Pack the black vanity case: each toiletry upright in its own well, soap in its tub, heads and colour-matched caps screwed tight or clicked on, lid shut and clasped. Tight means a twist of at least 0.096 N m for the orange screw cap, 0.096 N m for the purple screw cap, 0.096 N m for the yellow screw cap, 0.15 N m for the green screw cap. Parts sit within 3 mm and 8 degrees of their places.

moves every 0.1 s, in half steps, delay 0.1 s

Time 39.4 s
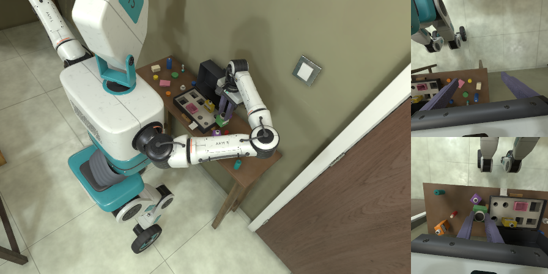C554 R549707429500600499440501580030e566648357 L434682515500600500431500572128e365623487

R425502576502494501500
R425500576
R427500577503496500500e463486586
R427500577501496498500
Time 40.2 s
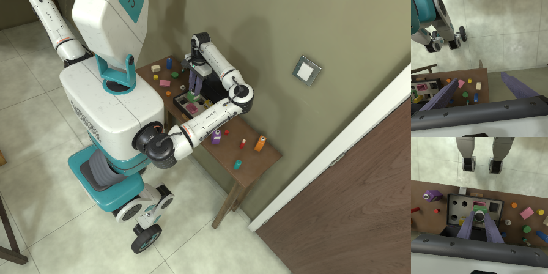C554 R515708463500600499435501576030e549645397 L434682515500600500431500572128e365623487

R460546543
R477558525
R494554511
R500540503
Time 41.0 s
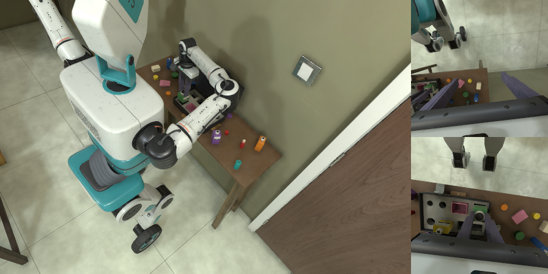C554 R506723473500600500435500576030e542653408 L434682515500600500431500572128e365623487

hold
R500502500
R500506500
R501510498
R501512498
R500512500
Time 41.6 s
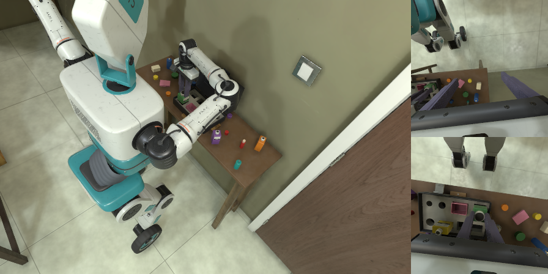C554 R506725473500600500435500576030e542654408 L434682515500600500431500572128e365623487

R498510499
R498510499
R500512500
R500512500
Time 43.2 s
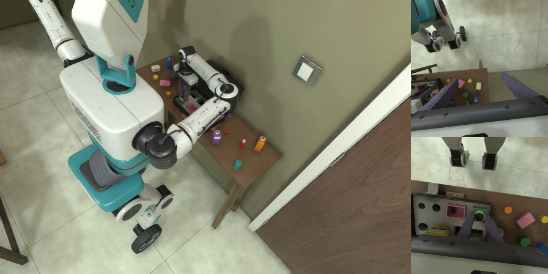C554 R506732473499600501435499576030e543658408 L434682515500600500431500572128e365623487

hold
R500498500
R500492500
R500482500
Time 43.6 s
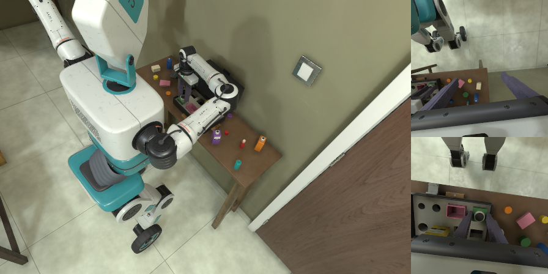C554 R506733473499600500435499576041e543658408 L434682515500600500431500572128e365623487

R500478500
R500478500
R500484500
hold
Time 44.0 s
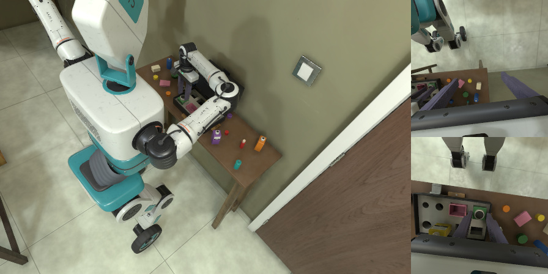C554 R505728473499600500435499576041e543656408 L434682515500600500431500572128e365623487

hold
hold
R500486500500500500503
R503470497
R511458486e509472486
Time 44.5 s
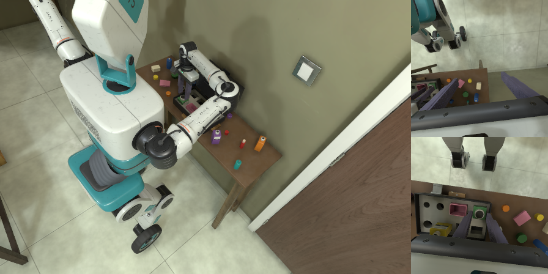C554 R506726473499600500435499576041e542655407 L434682515500600500431500572128e365623487

R521456471e521468471
R537470448
R551490431
R559502421
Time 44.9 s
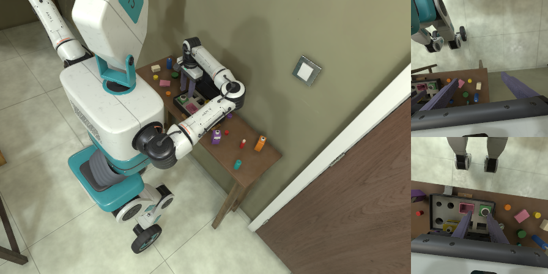C554 R509718469499600500435499576044e548650401 L434682515500600500431500572128e365623487

R558504419498500499500
R560504417
R560504417
R560504417
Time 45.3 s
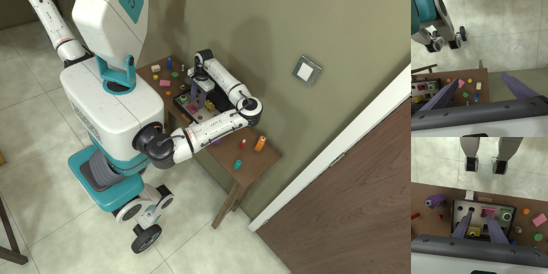C554 R523718449500600501435499576044e560650383 L434682515500600500431500572128e365623487

R560504417e527504406
R558504419e520502405
R558504419
R560504420498498499500
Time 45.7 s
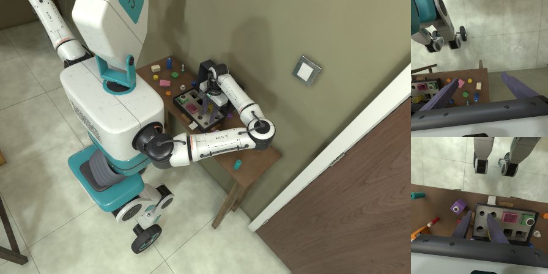C554 R536719431499600501435499576044e566651361 L434682515500600500431500572128e365623487

R560504420
R558504419
R558504419
R558504419
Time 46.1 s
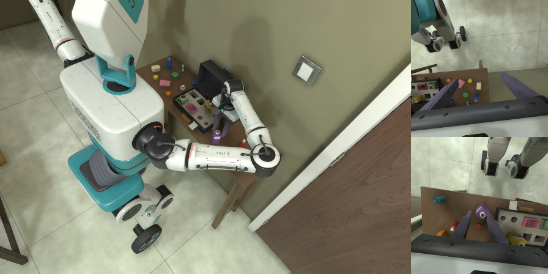C554 R548720415500600501434499575044e567655339 L434682515500600500431500572128e365623487

R558504419
R559504421e472510420
R557504423
R549504434
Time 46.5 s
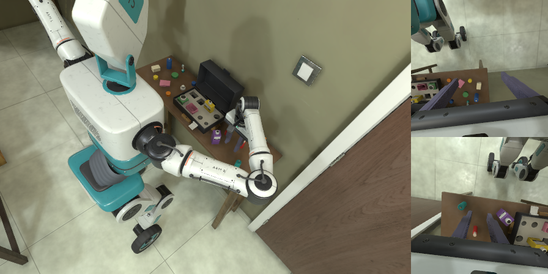C554 R563721395500600501434499575044e561659320 L434682515500600500431500572128e365623487

R536506449
R520516472
R508524491
R501516498
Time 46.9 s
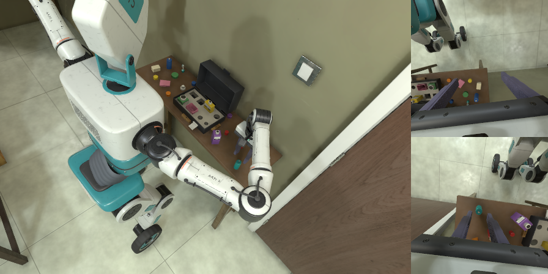C554 R571723384500600501434499575044e557661310 L434682515500600500431500572128e365623487

hold
R500500500
hold
hold
R500510500
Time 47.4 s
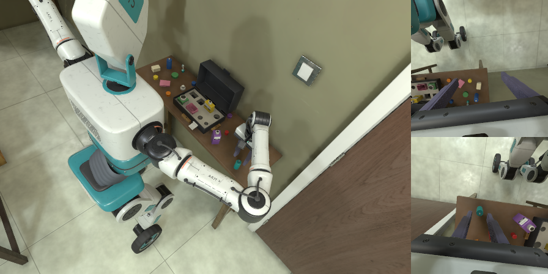C554 R571725384500600500434500575044e556662310 L434682515500600500431500572128e365623487

R500522500
R500536500
R500544500
R500538500
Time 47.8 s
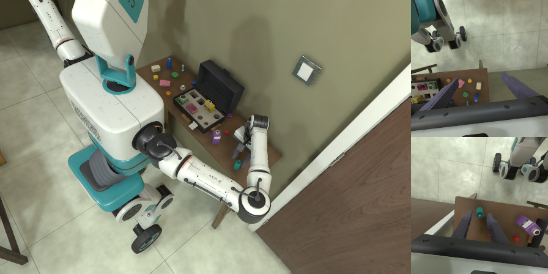C554 R571730384500600500434500575044e557663310 L434682515500600500431500572128e365623487

R499526502
R500514500
hold
hold
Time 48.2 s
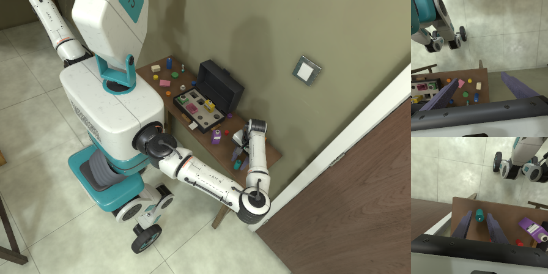C554 R571736384500600500434500575044e557664310 L434682515500600500431500572128e365623487

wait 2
R500500500500500500460
R500500500500500500460
R500500500500500500460
R500500500500500500470
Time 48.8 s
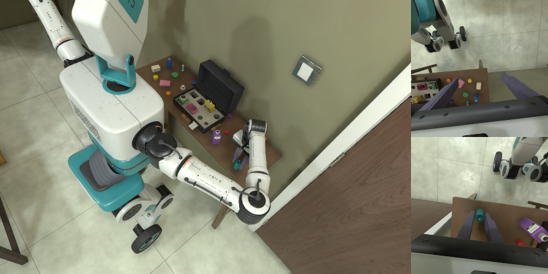C554 R571736384500600500434500575023e557664310 L434682515500600500431500572128e365623487

hold
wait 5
R500484500
R500462500
R499436502
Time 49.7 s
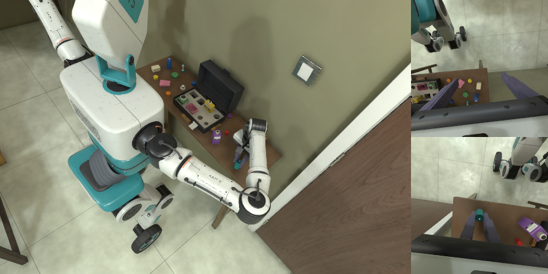C554 R571733384500600500434500575022e557664310 L434682515500600500431500572128e365623487

R497416503
R489408517
R478416534e518468538
R462446557e526466557
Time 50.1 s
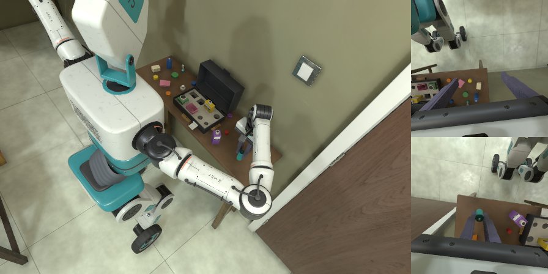C554 R570718385500600501434500575022e557661311 L434682515500600500431500572128e365623487

R447474578e530470574
R441494589e530476586
R440500590e525478590
R440502590e518476592
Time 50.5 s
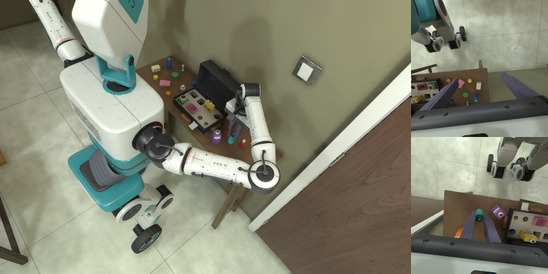C554 R558710403500600499434501575022e564654327 L434682515500600500431500572128e365623487

R441502589
R441502589
R440502590
R440502590
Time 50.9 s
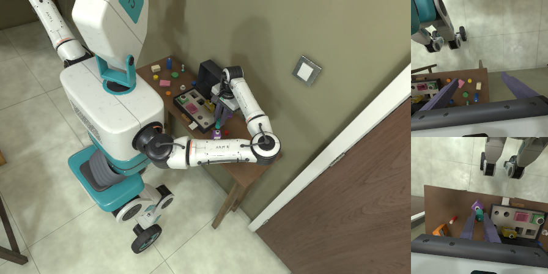C554 R544710423500600499434501575022e566649349 L434682515500600500431500572128e365623487

R441504589e483486600
R444514581e478488590
R452528572e479502576
R468548549
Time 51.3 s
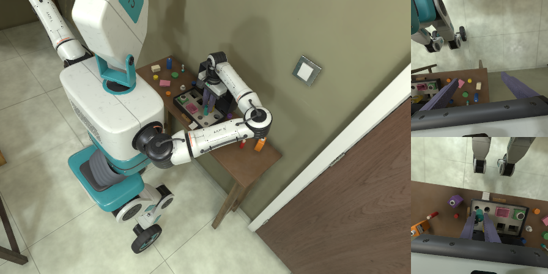C554 R531713442500600499434501575022e563647371 L434682515500600500431500572128e365623487

R483558527
R496554512
R500540503
R500522500
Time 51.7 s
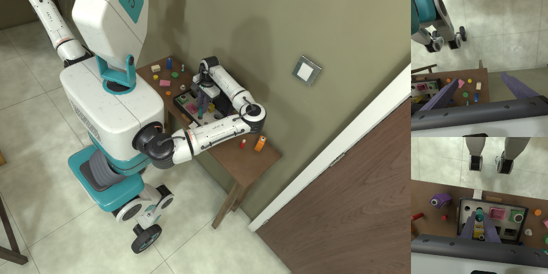C554 R528724447500600500434500575022e561652380 L434682515500600500431500572128e365623487

hold
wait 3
R500502500
R502506501
R502510501
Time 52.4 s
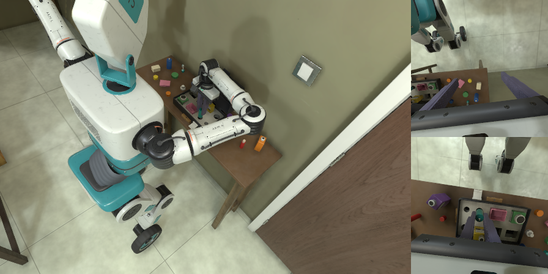C554 R528726447500600500434500575022e561653380 L434682515500600500431500572128e365623487

R500512500
R501512498
R501512498
R500512500
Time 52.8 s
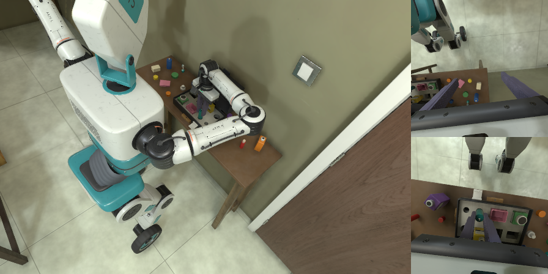C554 R528728447500600500434500575022e562654380 L434682515500600500431500572128e365623487

R500510500
R500510500
R500510500
R500512500
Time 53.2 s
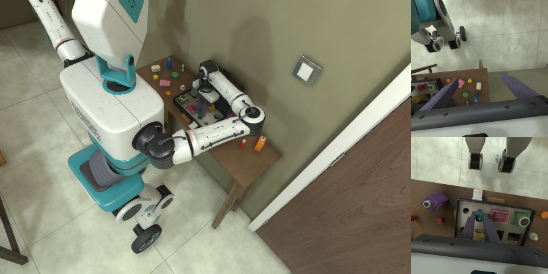C554 R528731447500600500434500575022e562656380 L434682515500600500431500572128e365623487

R500512500
R500510500
R500510500
R500512500
